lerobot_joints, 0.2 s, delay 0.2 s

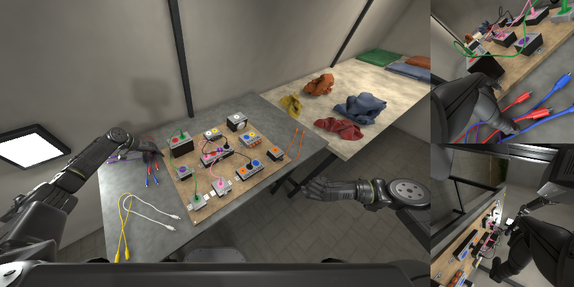R joints -47 54 37 120 126 -66 -151, 340 -311 164, 76 42 -50, -48 87 0, 31, tips 12 9 91, 13 70 92, 5 36 62, -8 34 56, -18 33 50. L joints 40 46 -43 65 95 -68 -66, 534 306 17, -9 -4 -100, -43 90 0, 52, tips 12 5 104, 12 -83 106, 5 -37 62, -9 -34 55, -18 -33 49. Torso joints 820. Base. Head 0 50. Camera 129 0 620, 64 0 -77, 0 -100 0
{"right_j1.pos": -46.8, "right_j2.pos": 54.3, "right_j3.pos": 36.6, "right_j4.pos": 119.8, "right_j5.pos": 126.1, "right_j6.pos": -66.0, "right_j7.pos": -150.9, "right_grip.pos": 39, "right_thumb_x.pos": 12.5, "right_thumb_y.pos": 9.2, "right_thumb_z.pos": 90.9, "right_index_x.pos": 12.7, "right_index_y.pos": 69.8, "right_index_z.pos": 91.6, "right_middle_x.pos": 5.4, "right_middle_y.pos": 36.4, "right_middle_z.pos": 62.2, "right_ring_x.pos": -8.1, "right_ring_y.pos": 33.9, "right_ring_z.pos": 55.6, "right_little_x.pos": -18.3, "right_little_y.pos": 33.0, "right_little_z.pos": 49.7, "left_j1.pos": 39.6, "left_j2.pos": 46.0, "left_j3.pos": -43.4, "left_j4.pos": 64.6, "left_j5.pos": 94.7, "left_j6.pos": -67.5, "left_j7.pos": -65.8, "left_grip.pos": 64, "left_thumb_x.pos": 12.3, "left_thumb_y.pos": 4.6, "left_thumb_z.pos": 104.3, "left_index_x.pos": 12.3, "left_index_y.pos": -83.0, "left_index_z.pos": 105.5, "left_middle_x.pos": 5.5, "left_middle_y.pos": -37.0, "left_middle_z.pos": 61.8, "left_ring_x.pos": -8.5, "left_ring_y.pos": -33.8, "left_ring_z.pos": 55.4, "left_little_x.pos": -18.2, "left_little_y.pos": -33.4, "left_little_z.pos": 49.3, "t1.pos": 819.5, "forward.pos": 0.0, "left.pos": 0.0, "turn_left.pos": 0.0, "pan.pos": 0.1, "tilt.pos": 50.0}

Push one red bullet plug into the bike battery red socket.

{"right_j1.pos": -46.7, "right_j2.pos": 54.3, "right_j3.pos": 36.5, "right_j4.pos": 119.8, "right_j5.pos": 126.1, "right_j6.pos": -66.0, "right_j7.pos": -151.0, "right_grip.pos": 39, "right_thumb_x.pos": 12.4, "right_thumb_y.pos": 9.0, "right_thumb_z.pos": 90.9, "right_index_x.pos": 12.5, "right_index_y.pos": 70.0, "right_index_z.pos": 91.6, "right_middle_x.pos": 5.5, "right_middle_y.pos": 36.7, "right_middle_z.pos": 61.9, "right_ring_x.pos": -8.1, "right_ring_y.pos": 33.6, "right_ring_z.pos": 55.0, "right_little_x.pos": -18.2, "right_little_y.pos": 32.9, "right_little_z.pos": 49.8, "left_j1.pos": 48.0, "left_j2.pos": 39.7, "left_j3.pos": -48.3, "left_j4.pos": 46.7, "left_j5.pos": 100.9, "left_j6.pos": -78.8, "left_j7.pos": -68.7, "left_grip.pos": 37, "left_thumb_x.pos": 13.0, "left_thumb_y.pos": -11.2, "left_thumb_z.pos": 90.5, "left_index_x.pos": 12.8, "left_index_y.pos": -67.2, "left_index_z.pos": 91.1, "left_middle_x.pos": 5.5, "left_middle_y.pos": -36.8, "left_middle_z.pos": 61.3, "left_ring_x.pos": -8.5, "left_ring_y.pos": -33.7, "left_ring_z.pos": 55.4, "left_little_x.pos": -18.1, "left_little_y.pos": -32.9, "left_little_z.pos": 49.8, "t1.pos": 820.2, "forward.pos": 0.0, "left.pos": 0.1, "turn_left.pos": 0.0, "pan.pos": -0.1, "tilt.pos": 50.1}
